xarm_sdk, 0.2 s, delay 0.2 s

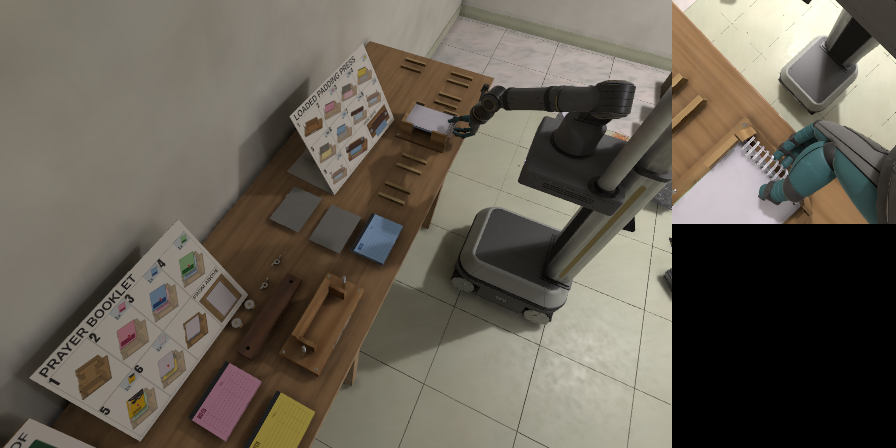R 437 103 56, 83 -9 -55, -55 -11 -83, 30, tips 12 9 105, 19 52 106, 3 51 105. Base. Camera 274 1292 1097, 27 -50 -82, -88 -47 0
arm.set_servo_cartesian([437.1, 103.3, 55.6, -123.6, -8.0, -90.9])
arm.set_gripper_position(312)
arm.move_thumb(11.8, 9.4, 105.3)
arm.move_index(18.6, 51.7, 106.1)
arm.move_middle(3.1, 51.5, 105.0)
base.move(0.0, 0.0, 0.0)

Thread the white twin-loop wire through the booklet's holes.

arm.set_servo_cartesian([433.5, 102.6, 61.4, -123.6, -8.0, -90.9])
arm.set_gripper_position(309)
arm.move_thumb(11.7, 9.8, 105.3)
arm.move_index(18.5, 51.6, 106.1)
arm.move_middle(3.1, 50.5, 105.0)
